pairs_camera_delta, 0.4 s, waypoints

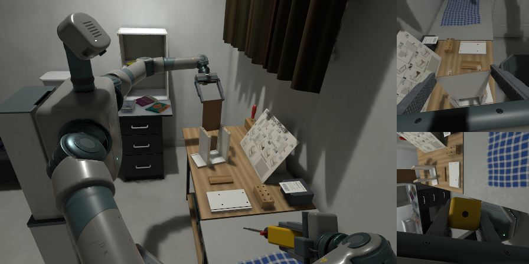R 214 257 607, -14 25 96, -6 96 -26, 42. L 82 -186 1410, 25 92 -30, -93 14 -34, 119. Base. Camera 909, 4 -87 -50

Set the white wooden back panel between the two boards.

R: position x=+0 y=-1 z=-1 grip=-10 | L: position x=-5 y=+84 z=+48 rotation rx=+0.3 ry=-0.7 rz=+0.2 grip=-10 | base forward=+0 left=+0 turn_left=+0.0
